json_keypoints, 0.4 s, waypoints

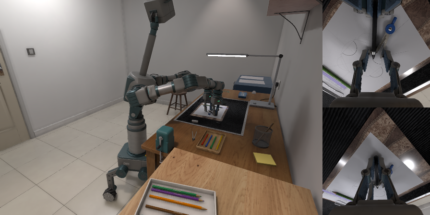R 627 27 775, -1 0 -100, -92 -40 1, 7. L 585 106 777, 9 -15 -98, -91 -41 -2, 36. Base. Camera 395 -1190 1281, -14 92 -36, 99 15 -1
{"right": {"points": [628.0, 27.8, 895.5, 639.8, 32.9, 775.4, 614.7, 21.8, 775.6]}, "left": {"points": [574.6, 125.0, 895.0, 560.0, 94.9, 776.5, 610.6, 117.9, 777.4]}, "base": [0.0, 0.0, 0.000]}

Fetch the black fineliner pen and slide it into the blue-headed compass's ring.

{"right": {"points": [628.4, 26.6, 895.1, 648.4, 35.6, 775.0, 606.8, 16.9, 775.3]}, "left": {"points": [575.3, 126.0, 895.3, 550.4, 91.8, 776.8, 619.5, 122.7, 777.5]}, "base": [0.0, 0.8, 0.000]}
